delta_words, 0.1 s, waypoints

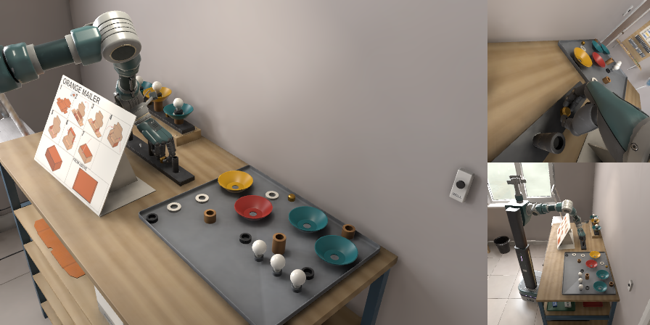R -242 748 1255, -1 100 -1, 90 0 -44, 15, tips 16 33 123, 23 63 124, 6 62 123, -10 40 62, -21 40 56. Base. Camera 787, 2 52 86, 100 -3 0

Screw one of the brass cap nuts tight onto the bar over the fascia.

R right 2 cw 1 close 15t501516495i499493498m499494498r500500497l500500498 B500500499
